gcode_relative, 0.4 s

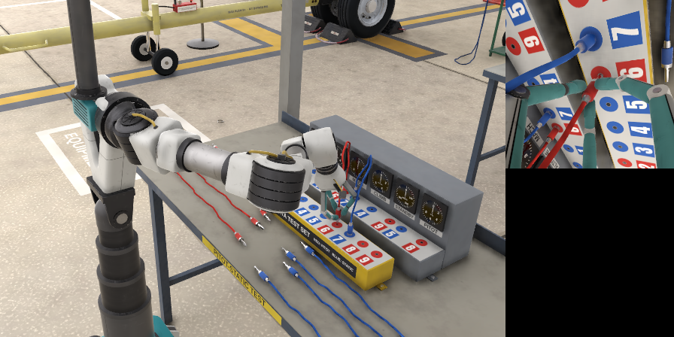R 557 -340 115, 39 10 -91, -66 72 -21, 15, tips 0 -12 199, 13 7 200, -14 8 199. Base. Camera -408 -1311 1020, 49 72 -49, 83 -56 1

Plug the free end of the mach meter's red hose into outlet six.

G91 G1 X0.0 Y0.0 Z0.0 A0.0 B0.0 C0.0 S0.0
M100 (thumb) 0.0 6.9 -3.3
M100 (index) -14.8 -8.2 -4.6
M100 (middle) 13.7 -8.3 -4.9
